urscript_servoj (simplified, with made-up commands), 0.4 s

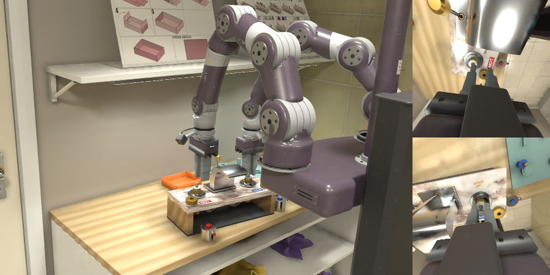R joints -27 35 29 93 0 23 31, 407 -14 143, 0 0 -100, -6 -100 0, 17. L joints -1 22 35 102 0 21 -93, 399 186 172, -1 0 -100, -100 6 1, 24. Torso joints 859. Base. Camera -652 937 686, 78 -56 -29, -58 -82 4
right: servoj([-0.4684, 0.6102, 0.4997, 1.6255, -0.0037, 0.4088, 0.5333])
right: rq_move(210)
left: servoj([-0.0097, 0.3807, 0.6122, 1.7888, 0.0046, 0.3636, -1.6301])
left: rq_move(190)
set_torso([0.859])
set_base([0.000, 0.000, 0.0000])

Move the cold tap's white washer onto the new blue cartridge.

right: servoj([-0.4648, 0.6448, 0.5082, 1.6037, -0.0027, 0.3854, 0.5286])
left: servoj([-0.0092, 0.3872, 0.6110, 1.7823, 0.0053, 0.3666, -1.6313])
